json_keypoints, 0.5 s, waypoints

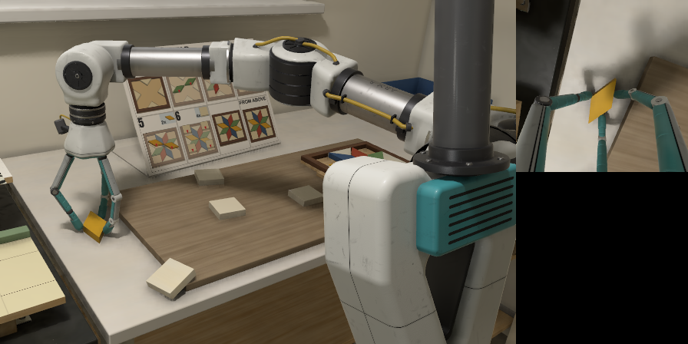R 649 187 797, 0 0 -100, -17 -99 0, 46, tips 0 -27 200, 26 16 200, -27 16 200. Base. Camera -221 446 1316, 74 -53 -41, -56 -83 7
{"arm": {"points": [648.2, 187.4, 917.0, 654.3, 219.8, 796.9, 643.0, 154.3, 797.1], "thumb": [0.0, -27.3, 200.2], "index": [26.3, 15.7, 199.8], "middle": [-26.7, 15.6, 199.8]}, "base": [0.0, 0.0, 0.000]}

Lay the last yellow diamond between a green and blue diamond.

{"arm": {"points": [650.3, 180.0, 942.0, 654.2, 205.5, 822.0, 645.9, 154.8, 822.0], "thumb": [0.0, -24.3, 199.2], "index": [22.3, 12.7, 198.8], "middle": [-23.7, 13.1, 199.5]}, "base": [0.0, 0.4, 0.000]}
